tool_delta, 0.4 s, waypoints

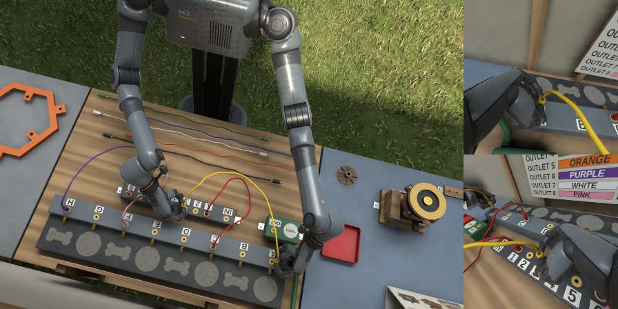R -58 1173 275, 68 72 15, 5 16 -99, 1, tips 16 33 107, 25 57 109, 6 45 63, -14 43 56. L 245 1153 96, -70 71 5, -11 -17 98, 1, tips 16 -33 107, 25 -56 110, 6 -45 63, -14 -43 56. Base. Camera 1236, 8 92 37, 100 -9 0

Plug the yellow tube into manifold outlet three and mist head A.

R498500502499502499499t502508497i499491494m500500500r500500500 L501501508500502500499t503492497i499509494m500500500r500500500 B500500500
